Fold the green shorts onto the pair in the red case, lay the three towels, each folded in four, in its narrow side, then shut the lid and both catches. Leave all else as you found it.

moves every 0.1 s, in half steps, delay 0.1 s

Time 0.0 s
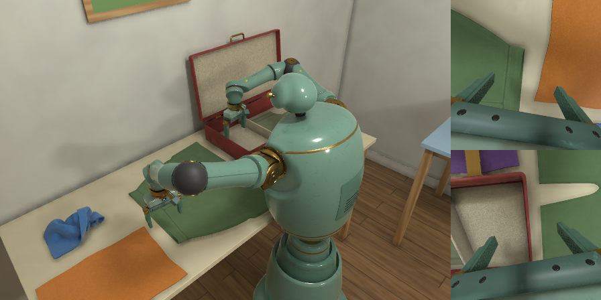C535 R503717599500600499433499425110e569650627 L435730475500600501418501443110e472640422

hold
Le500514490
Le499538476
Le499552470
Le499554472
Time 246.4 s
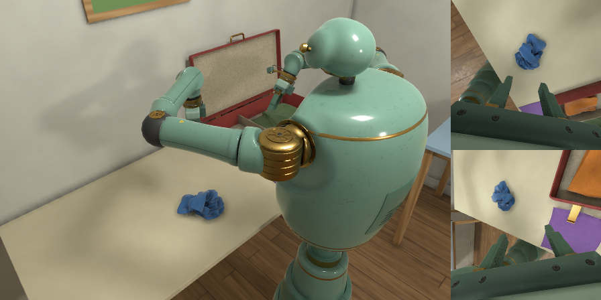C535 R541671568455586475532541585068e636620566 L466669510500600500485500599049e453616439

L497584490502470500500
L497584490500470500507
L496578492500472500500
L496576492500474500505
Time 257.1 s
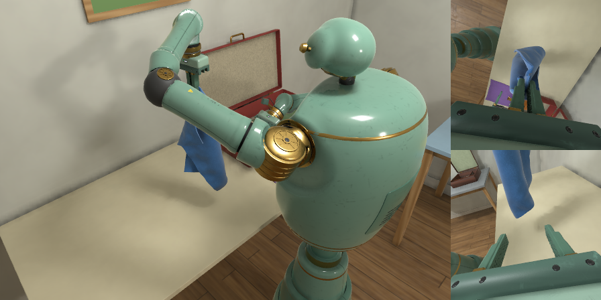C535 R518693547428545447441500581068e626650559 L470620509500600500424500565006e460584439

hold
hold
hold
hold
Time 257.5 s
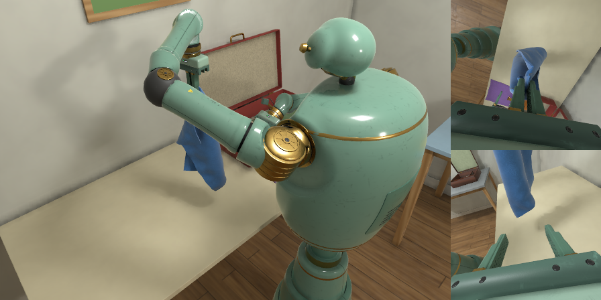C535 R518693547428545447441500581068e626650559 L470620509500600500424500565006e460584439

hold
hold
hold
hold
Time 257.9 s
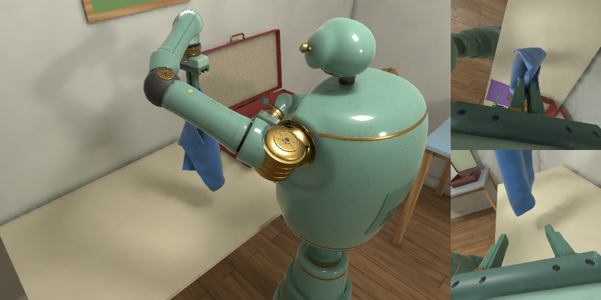C535 R518693547428545447441500581068e626650559 L470620509500600500424500565006e460584439

hold
hold
hold
hold
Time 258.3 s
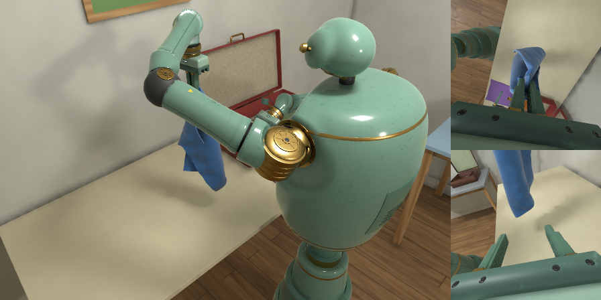C535 R518693547428545447441500581068e626650559 L470620509500600500424500565006e460584439

hold
hold
hold
hold
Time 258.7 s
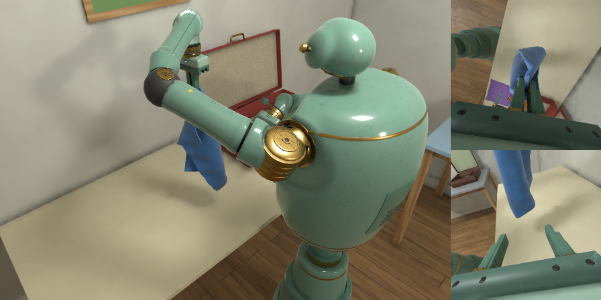C535 R518693547428545447441500581068e626650559 L470620509500600500424500565006e460584439

hold
hold
hold
hold
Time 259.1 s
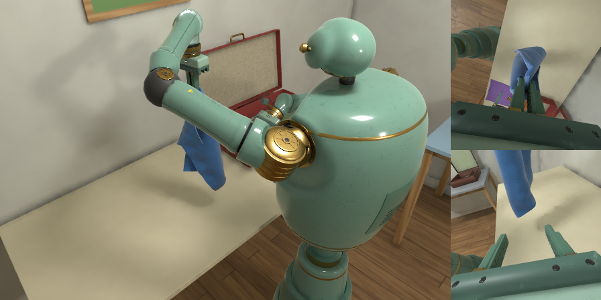C535 R518693547428545447441500581068e626650559 L470620509500600500424500565006e460584439

hold
hold
hold
hold
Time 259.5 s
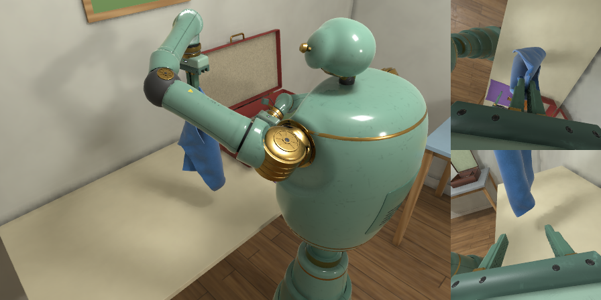C535 R518693547428545447441500581068e626650559 L470620509500600500424500565006e460584439

hold
hold
hold
hold
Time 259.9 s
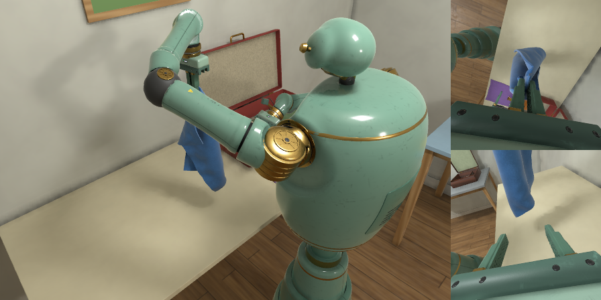C535 R518693547428545447441500581068e626650559 L470620509500600500424500565006e460584439

hold
hold
hold
R498500498 L500498500500508500500
R496500496 L500498500500514500500
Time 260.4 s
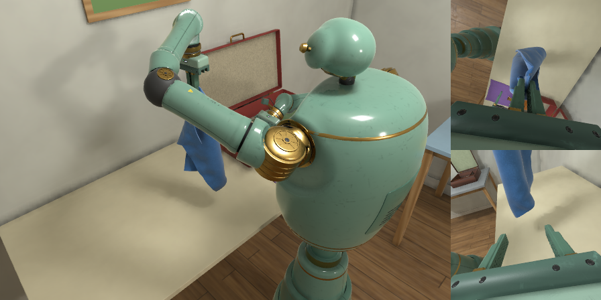C535 R518693547428545447441500581068e626650559 L470620509500600500424500565006e460584439

R496500494 L502500498500516500500
R496500494 L502500498500518500500
R496500494 L500500500500518500500
R496502494 L500500500500520500500
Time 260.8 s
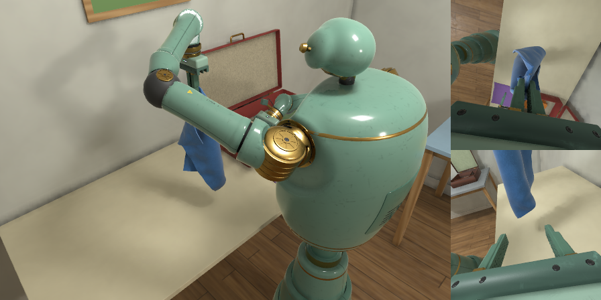C535 R517693546428545447441500581068e625650559 L470620509500600500432500574006e459585440

R496502494 L500500500500522500500
R496502492498500500497 L500498500500522500500
R494500492498500500497 L500498500500522500500
R494500492 L500500498498524500500
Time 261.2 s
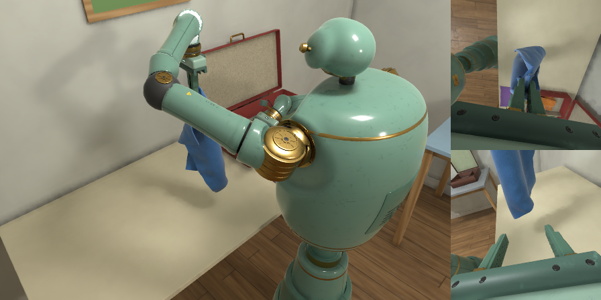C535 R516694544428545447441500581065e625651559 L470620509500600501445500584006e459586440

R494502492 L502500498498526500500
R494502492500502502500 L502498500500528500500
R494502492 L502498500500528500500
R494500492500500500497 L502500500500528500490
